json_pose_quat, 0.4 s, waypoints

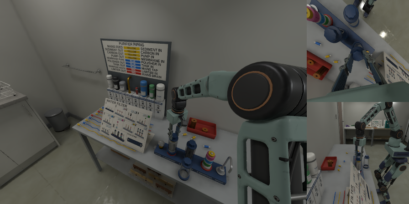R 474 269 203, 0 1 -100, -82 58 0, 36. Base. Camera 0 174 741, 75 37 -55, 44 -90 0
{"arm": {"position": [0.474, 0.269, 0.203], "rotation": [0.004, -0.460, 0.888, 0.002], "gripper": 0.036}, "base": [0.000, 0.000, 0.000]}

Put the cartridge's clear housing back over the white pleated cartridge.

{"arm": {"position": [0.474, 0.269, 0.204], "rotation": [0.001, -0.228, 0.974, 0.004], "gripper": 0.022}}
